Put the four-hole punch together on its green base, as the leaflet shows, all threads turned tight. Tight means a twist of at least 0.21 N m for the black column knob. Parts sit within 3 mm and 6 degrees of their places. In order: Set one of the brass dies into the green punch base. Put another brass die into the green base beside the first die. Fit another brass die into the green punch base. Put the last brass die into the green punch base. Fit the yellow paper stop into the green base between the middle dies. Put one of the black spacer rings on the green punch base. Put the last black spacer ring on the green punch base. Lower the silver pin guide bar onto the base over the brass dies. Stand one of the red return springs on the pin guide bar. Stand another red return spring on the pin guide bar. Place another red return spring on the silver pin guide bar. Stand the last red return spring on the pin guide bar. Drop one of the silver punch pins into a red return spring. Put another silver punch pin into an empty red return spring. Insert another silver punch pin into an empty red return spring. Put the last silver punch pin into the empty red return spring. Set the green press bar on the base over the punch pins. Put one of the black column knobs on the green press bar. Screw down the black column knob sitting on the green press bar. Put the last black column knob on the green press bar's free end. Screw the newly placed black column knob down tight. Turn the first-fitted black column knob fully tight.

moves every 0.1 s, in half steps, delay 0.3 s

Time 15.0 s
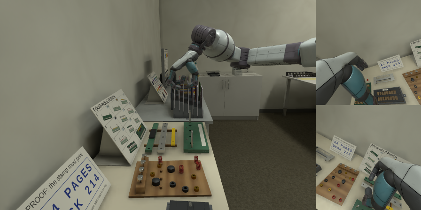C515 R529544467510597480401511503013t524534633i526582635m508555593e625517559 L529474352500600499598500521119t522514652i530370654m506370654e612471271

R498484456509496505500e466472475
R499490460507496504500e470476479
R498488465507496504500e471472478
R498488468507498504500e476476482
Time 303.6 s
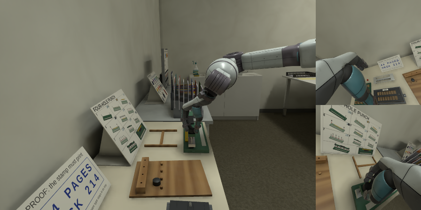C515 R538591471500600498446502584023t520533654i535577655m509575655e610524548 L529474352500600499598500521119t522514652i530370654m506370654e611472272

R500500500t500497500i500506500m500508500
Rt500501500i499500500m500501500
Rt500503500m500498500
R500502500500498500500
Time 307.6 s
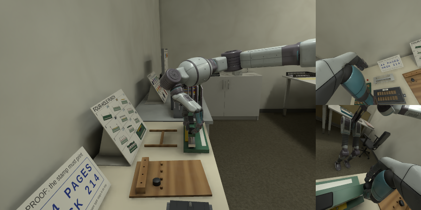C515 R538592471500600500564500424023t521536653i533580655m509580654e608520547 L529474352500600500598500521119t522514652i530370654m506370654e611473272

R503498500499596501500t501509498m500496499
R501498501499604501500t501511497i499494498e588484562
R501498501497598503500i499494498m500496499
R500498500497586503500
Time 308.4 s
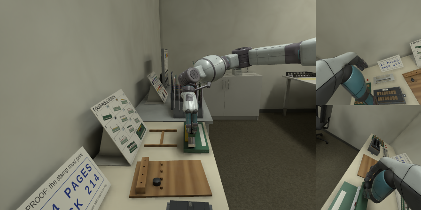C515 R538592471501600502472502404020t521538653i534579654m509579654e629517561 L529474351500600500598500521119t522514652i530370654m506370654e611473271

R500498500499562501500
R499498499499562501500t501510498i499495499m500497499
R499498499500560500500
R497498500500562500500
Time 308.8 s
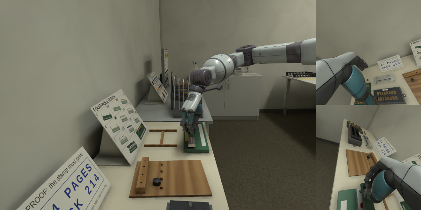C515 R538592471500600500430501428020t522538653i534578654m509578654e636515565 L529474352500600500598500521119t522514652i530370654m506370654e611473272

R497498500500568503500t501509498i499496499m500498499
R497498500500576503500t501508498i499497499m500499499
R497498500501584501500t500506498i499498499m500500499
R497500500501594499500t500505499e430514463
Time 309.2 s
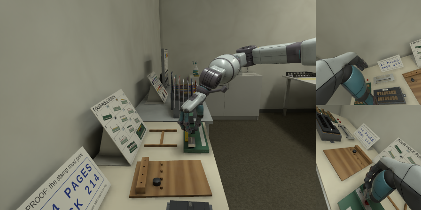C515 R538592471501600500406501466020t522537653i534578654m509578654e637515565 L529474352500600500598500521119t522514652i530370654m506370654e611473272

R497498500501600499500
R496498502503604500500t501509498i499497499m500498500
R497500500504606498500t502513497i499496499m499497500e399528426
R497500500503606497500t502514496
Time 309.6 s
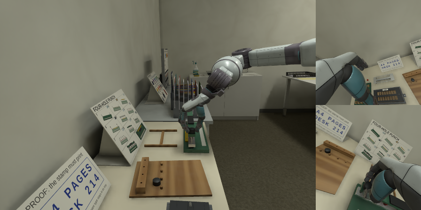C515 R538592470500600498404501528022t521536653i534578654m509579653e629519561 L529474352500600499598500521119t522514652i530370654m506370654e611473272

R499500501503586497500t501508499i500498500m500499500e427522435
R499500501504546496500t501500500i501500500m501501500
Rt501499500i500501500
R500500503503502497500t501499500i500502500m500502500
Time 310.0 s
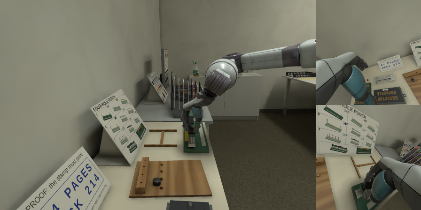C515 R538592470498600498449501586021t520536653i533577654m508577654e611524548 L529474351500600499598500521119t522514652i530370654m506370654e611472272

Rt501500500
Rt501500500i500502500m500502500
Rt501497500i500505500m500505500
Rt502495499i500506500m500506500
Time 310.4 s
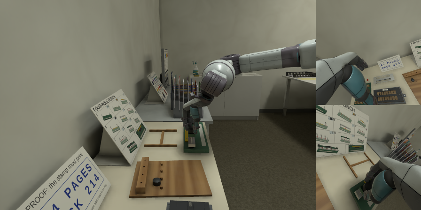C515 R538591471499600500460500592026t520533654i534579654m509579654e606526544 L529474352500600499598500521119t522514652i530370654m506370654e611473272

hold
Rt501498499i500503500m500503500
hold
Rt500501500
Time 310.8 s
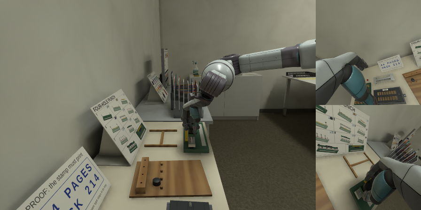C515 R538592471500600500460500592034t521529653i534584654m509584654e606526544 L529474351500600500598500521119t522514652i530370654m506370654e611473272

Rm500501501
Ri500501501
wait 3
R500500500500458500500
R500500500500416500500e563474558
R503498503501396501500
R503498503499394501500
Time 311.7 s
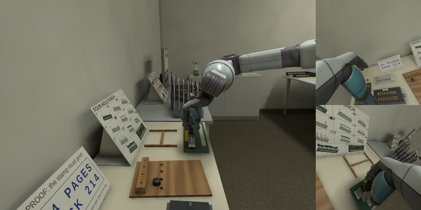C515 R538592471500600500460500592038t522529653i534587655m509587655e606526544 L529474352500600500598500521119t522514652i530370654m506370654e611473272

R501498501499396501500e595474563
R500498500499398501500
R500498500497406503500
R500498503496416502500
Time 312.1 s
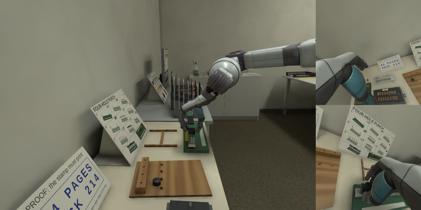C515 R538592471501600501412500547038t522529653i534587655m509587655e620521556 L529474352500600500598500521119t522514652i530370654m506370654e611473272

R500498503496422502500e541482520
R499498501497430500500
R499500501497436500500e509480505
R499500501497438500500
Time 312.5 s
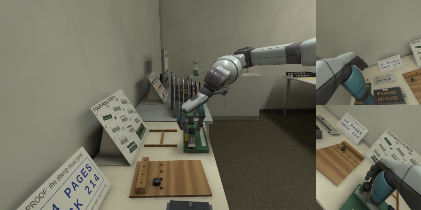C515 R538592470500600502402501481038t522529653i534587655m509587655e635517564 L529474351500600500598500521119t522514652i530370654m506370654e611473271

R499498501497440500500
R499498499499440499500
R499498499499438499500
R497498500499434499500
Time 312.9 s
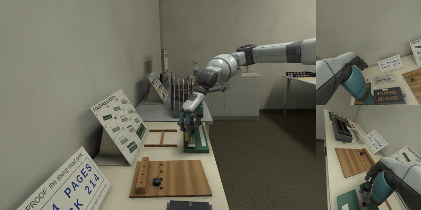C515 R538592471500600501422501437038t522529653i534587655m509587655e637514565 L529475352500600500598500521119t522514652i530370654m506370654e611473272

R499500501499428499500
R500502500500420497500
R499502499501410499500
R498500496501402499500
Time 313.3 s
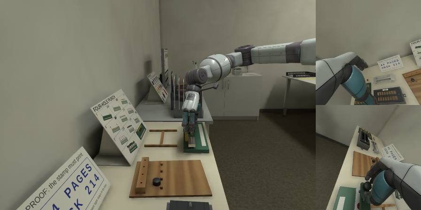C515 R538591471499600501457500409038t522529653i534587655m509587655e633515563 L529474352500600500598500521119t522514652i530370654m506370654e611473272

R500500497501398499500e414514440
R499500499503400497500
R499498499503432497500
R500500497503472497500
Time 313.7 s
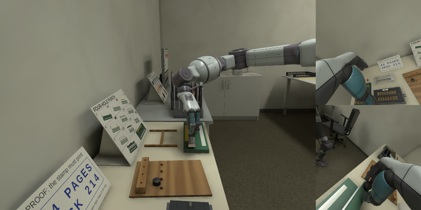C515 R538592471499600500519500402038t522529653i534587655m509587655e621519556 L529474352500600499598500521119t522514652i530370654m506370654e611473272

hold
Rt500501500i500497499m500498499
Rt500504500i500493499m500494499
Ri500494500m500495500
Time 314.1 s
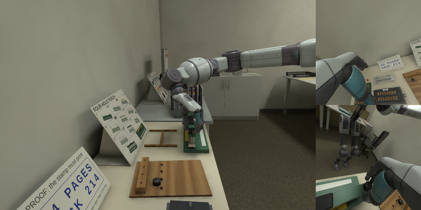C515 R538592471499600499563500422038t522529653i534587655m509587655e609521548 L528475351501600500598500521119t522514652i530370654m506370654e611473272

Rt499504500i500496500m500496500
Rt499503500i500497500m500496500
Rt500503500
Rt500504500i500498500
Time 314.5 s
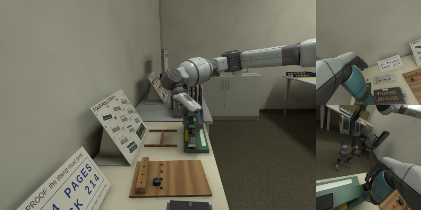C515 R538591471500600500563500422030t522532653i534581654m509582654e609521547 L529474352500600500598500521119t522514652i530370654m506370654e611473271

Rt500499500i500499500m499500500
Rt500504499i500498499m500498499
Rt501508498i499496499m500496499
R500500500500504500500t501511497i499494498m500494498
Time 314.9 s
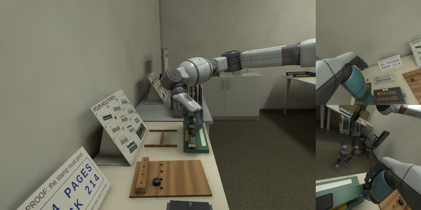C515 R538591471500600500563500422024t521535653i534579655m509580654e609521547 L529474352500600500598500521119t522514652i530370654m506370654e611473271

R500500500500538500500e527492523
R501500501500578500500t501510498i499494499m500494498
R500498503499598501500t501511497
R500498503499602501500i499494498e583484558
R500500503496596502500t501511497
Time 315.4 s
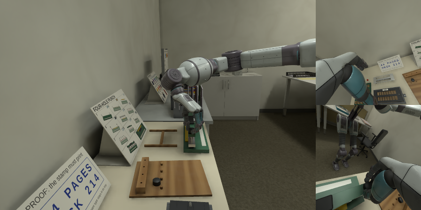C515 R538592470500600501555501416021t521537652i534578654m509578654e611520549 L529474351500600500598500521119t522514652i530370654m506370654e611473271

R500498500496586502500m499494498
R500498500497576503500
R500498500497568503500e546484525
R500498500497564503500
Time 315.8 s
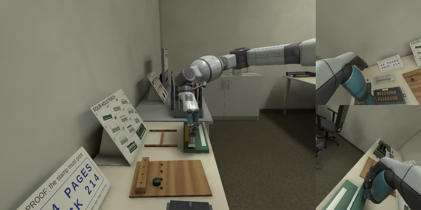C515 R538592471501600501487502401021t521537652i534578654m509579654e626517560 L529474352500600500598500521119t522514652i530370654m506370654e611473271

R500498500499562501500
R499498499500560503500
R497498500500560503500
R497498500499562501500
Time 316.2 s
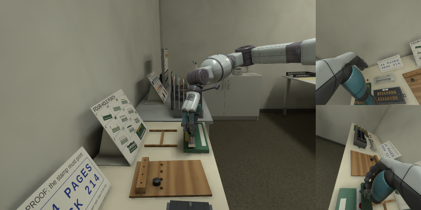C515 R538592471501600500440501420020t521537652i534578654m508577654e636515565 L529474352500600500598500521119t522514652i530370654m506370654e611473272

R497498500500564500500
R497498500500570500500
R497498500501576501500
R497498500501586501500
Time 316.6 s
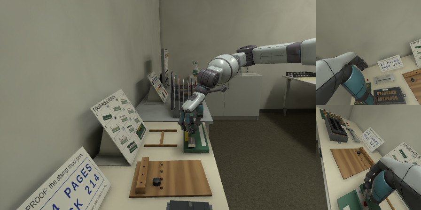C515 R538592471500600500411500454020t521537652i534578654m508577654e638515566 L529474352500600500598500521119t522514652i530370654m506370654e611473272

R497498500500596500500e428514462
R497498500500602500500
R497498500503604500500
R497498500504606498500e401528424
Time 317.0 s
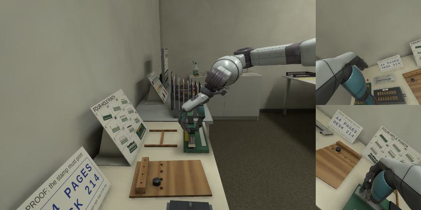C515 R538592470500600499400500507020t521536652i534577654m508577654e632519562 L529474352500600499598500521119t522514652i530370654m506370654e611473272

R497498500503604497500i499496499m500497498
R499498501504574496500t501505499i500498500m500499500
R499498501504534496500t501500500i500501500m500501500
hold
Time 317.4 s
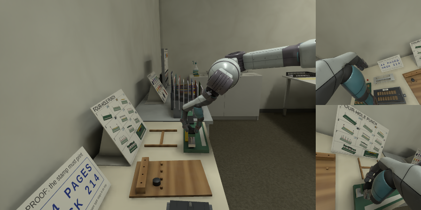C515 R538592470499600498425500566020t521536652i534577654m508576654e614523551 L529474351500600500598500521119t522514652i530370654m506370654e611473272

Rt501500500i500502500m500501500
Rt502500500i500502500m500501500
Rt501500500i500503500m500502500
Rt502496499i500506500m500506500
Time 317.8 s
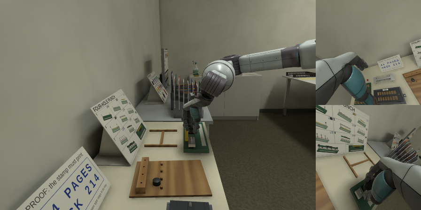C515 R538591471499600499460500592023t519533653i534577654m508577654e606527544 L529474351500600500598500521119t522514652i530370654m506370654e611473272

Rt502495500i500506501m500508501
Ri500505501m501507501
R501500501500498500500t500499501
R500500500500470500500i500502500e519484521
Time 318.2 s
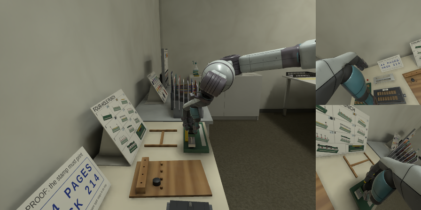C515 R538591471500600500460500592028t520532653i534581654m508580654e606527544 L529474351500600500598500521119t522514652i530370654m506370654e611473272

R500500500500430500500
R501498501501404501500t500501500
R503498503499396501500e592468572
R503500503499396501500
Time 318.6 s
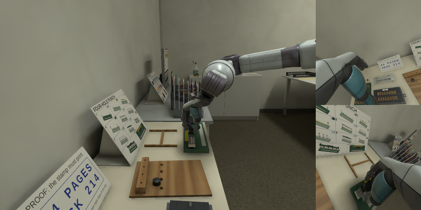C515 R538592470500600500453500588037t521528653i534586655m509586655e607526545 L529474351500600500598500521119t522514652i530370654m506370654e611473272

R501498501499396501500
R501500499499402501500
R499498501496412502500e564478534
R499498501496420502500
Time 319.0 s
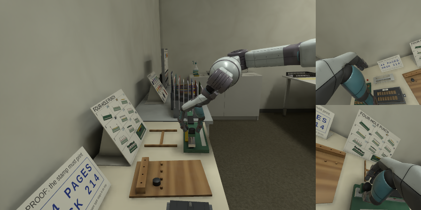C515 R538592471501600501407500536037t521529653i534587655m509586655e623520558 L529474352500600500598500521119t522514652i530370654m506370654e611473272

R500498503496428502500
R501502501496434499500e514484508
R499500501497436500500
R497498500497438500500
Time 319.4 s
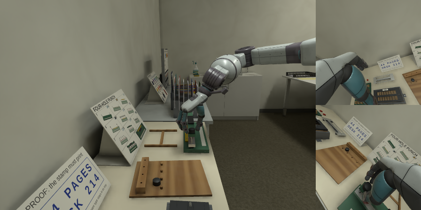C515 R538592471500600502404501471037t521529653i534587655m509586655e636516565 L529474352500600500598500521119t522514652i530370654m506370654e611472271

R497498500499440499500
R497498500499440499500
R500500500499436499500
R500500500499430499500
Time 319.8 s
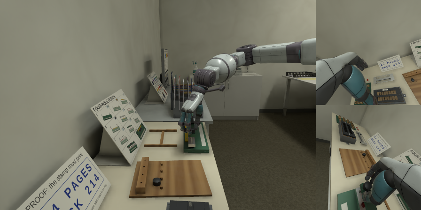C515 R538592471499600501428500431037t521529653i534587655m509586655e637514565 L529474352500600500598500521119t522514652i530370654m506370654e611473272

R499500499499424499500e447506471
R499502499501416499500
R497500497501404499500
R500502497503398497500
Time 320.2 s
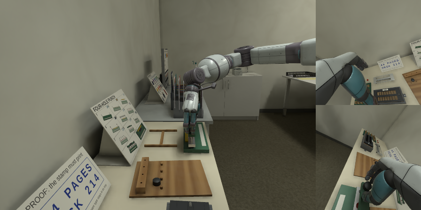C515 R538591471499600501460500408037t521529653i534587655m509587655e632516563 L529474352500600499598500521119t522514652i530370654m506370654e611473272

R499500499503398497500e412508435
R500500497503426497500
R498498496503466497500
hold
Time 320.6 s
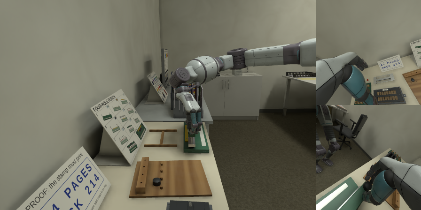C515 R538592471499600500532500405037t521529653i534587655m509587655e617519554 L529474352500600499598500521119t522514652i530370654m506370654e611473272

R501498501501498499500t500501500m500499500
Rt500505500i500496500m500495500
Rt500506500i500495500
Ri500495500m500494500
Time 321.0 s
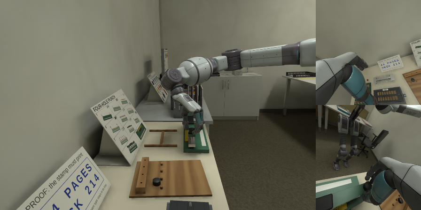C515 R538592470500600500561500421037t521529653i534587655m509587655e609519548 L529474351500600500598500521119t522514652i530370654m506370654e611473271

Rt500505500i500495500m500495500
Rt500501500i500499500m500499500
Rt500506498i499497499m500497498
Rt501510497i499496499m500495498
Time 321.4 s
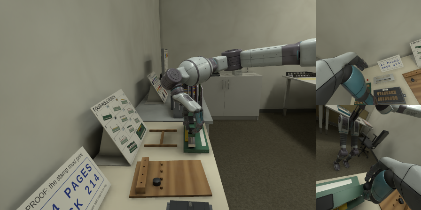C515 R538592471500600500562500421027t522534653i534582655m509582655e609519547 L529474352500600500598500521119t522514652i530370654m506370654e611473271

R500500500500502500500t501512497i499495499m500494498
R500500500500530500500
R500500500499570501500i500495499m499494498e556494546
R501500501499596501500t500510498
R501498501499604501500t500511497m499494498
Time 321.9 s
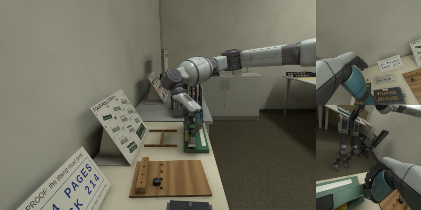C515 R538592471500600501560500420022t522537653i533579654m509579654e609519547 L529474352500600500598500521119t522514652i530370654m506370654e611473271

R500498500496596502500t501512497m500493498e579482551
R500498500496586502500t501511497
R499498499497578503500m500494498
R499498499497570503500t501510498
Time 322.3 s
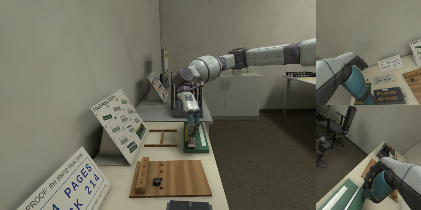C515 R538592471501600502496502400021t521537653i534579654m509579654e622518557 L529474352500600500598500521119t522514652i530370654m506370654e611473272

R499498501497564503500i499496499
R499498501500560503500t501510498i499497499m500496498
R499500499500560503500t500509498
R499500499499562501500t500507498i499497499
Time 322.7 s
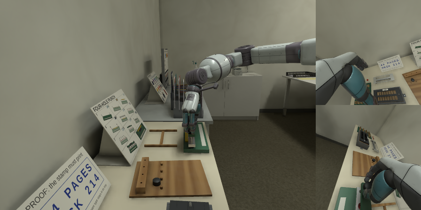C515 R538592471501600500445501417021t522537653i534579654m509579654e634514564 L529474352500600500598500521119t522514652i530370654m506370654e611473272

R500500500499562501500i499498499m500497499
R497500500500564500500t500507498
R497498500500570500500t500508498i499497499
R497498500500576503500t500511497i499496499m499495498
